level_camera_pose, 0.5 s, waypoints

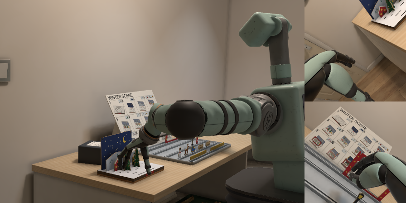R 217 399 2090, -48 88 4, -76 -44 48, 8, tips 17 45 99, 18 67 106, 3 65 106. L -38 384 1312, 0 100 0, 85 0 -53, 81, tips 13 10 103, 18 -89 104, 3 -90 105. Base. Camera 508, 0 13 99, 100 -4 0
R554600773452588504424456548008t500500500i500500500m500500500 L491596578500600500585500447081t500500500i500500500m500500500 B500500500

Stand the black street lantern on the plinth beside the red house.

R560604785454589507428459556008i500499500m500499500 B499501500
